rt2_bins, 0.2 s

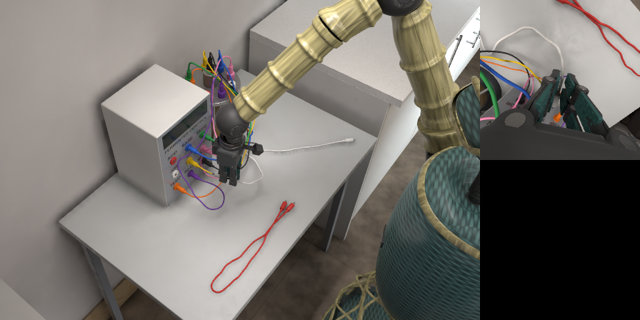R 647 -49 145, 3 -1 -100, 2 100 -1, 12. Base. Camera 357 805 1283, 19 -62 -76, -95 -31 2

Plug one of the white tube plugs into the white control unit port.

0 160 146 126 128 127 90 255 128 128 128
